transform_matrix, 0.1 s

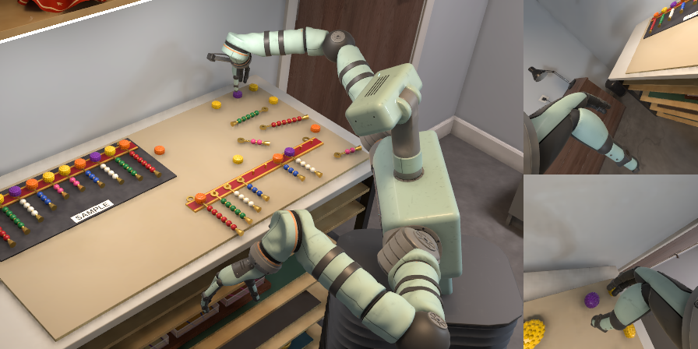R 504 -627 66, -1 1 -100, -25 -97 -1, 47, tips 12 10 105, 18 69 105, 3 69 105. L 476 372 182, 0 0 -100, -96 -29 0, 81, tips 13 10 103, 18 -89 104, 3 -90 105. Base. Camera 485 1325 1227, -3 -79 -61, -100 -3 9
right matrix: 0.968 -0.251 -0.008 0.504 -0.251 -0.968 0.010 -0.627 -0.010 -0.008 -1.000 0.066; gripper: 0.047; thumb: 0.012 0.010 0.105; index: 0.018 0.069 0.105; middle: 0.003 0.069 0.105
left matrix: 0.293 -0.956 0.002 0.476 -0.956 -0.293 0.000 0.372 0.001 -0.002 -1.000 0.182; gripper: 0.081; thumb: 0.013 0.010 0.103; index: 0.018 -0.089 0.104; middle: 0.003 -0.090 0.105
base: 0.000 0.000 0.000

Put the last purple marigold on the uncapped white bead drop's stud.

right matrix: 0.969 -0.248 0.000 0.508 -0.248 -0.969 0.001 -0.643 0.000 -0.001 -1.000 0.058; index: 0.018 0.070 0.105
left matrix: 0.293 -0.956 0.001 0.476 -0.956 -0.293 -0.001 0.372 0.001 -0.001 -1.000 0.182
